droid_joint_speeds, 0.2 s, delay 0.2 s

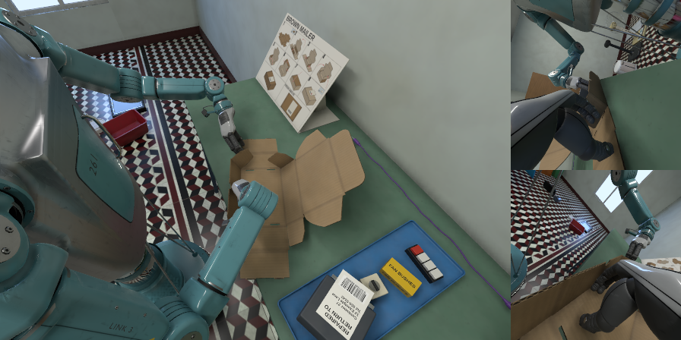R joints 22 21 -34 99 54 -74 -54, 401 -78 817, 8 1 -100, 6 100 1, 47, tips 12 14 124, 20 73 125, 4 79 125. L joints 35 29 -36 70 101 -68 -120, 483 128 834, 35 -44 -83, 42 86 -28, 49, tips 15 -15 125, 21 -80 126, 4 -79 125. Torso joints 354. Base. Camera 279 -422 1467, 26 55 -79, 89 -45 -2

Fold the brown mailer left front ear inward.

[0.00, 0.00, 0.00, 0.00, 0.00, 0.00, 0.00, 0.50, 0.000, 0.000, 0.000, 0.000, 0.000, 0.000, 0.000, 0.000, 0.000, 0.39, -0.33, -0.17, -0.62, -0.04, -0.32, 0.16, 0.48, 0.000, 0.000, 0.000, 0.000, 0.000, 0.000, 0.000, 0.000, 0.000, 0.000, 0.000, 0.000, 0.00]
